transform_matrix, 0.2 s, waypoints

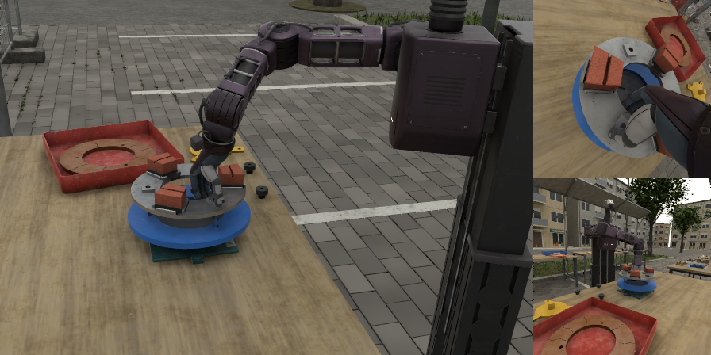R 465 124 119, -32 22 -92, 77 -52 -38, 30, tips 13 19 104, 18 64 105, 4 59 106, -11 66 102, -23 72 92. Base. Camera 200 1108 651, 14 -90 -42, -98 -17 4
matrix: 0.559 0.767 -0.316 0.465 0.829 -0.515 0.217 0.124 0.003 -0.383 -0.924 0.119; gripper: 0.030; thumb: 0.013 0.019 0.104; index: 0.018 0.064 0.105; middle: 0.004 0.059 0.106; ring: -0.011 0.066 0.102; little: -0.023 0.072 0.092
base: 0.000 0.000 0.000

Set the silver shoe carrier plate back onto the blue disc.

matrix: 0.558 0.778 -0.288 0.465 0.830 -0.523 0.195 0.122 0.001 -0.347 -0.938 0.111; gripper: 0.014; thumb: 0.017 0.061 0.083; index: 0.017 0.037 0.097; middle: 0.004 0.044 0.100; ring: -0.011 0.059 0.101; little: -0.024 0.069 0.092
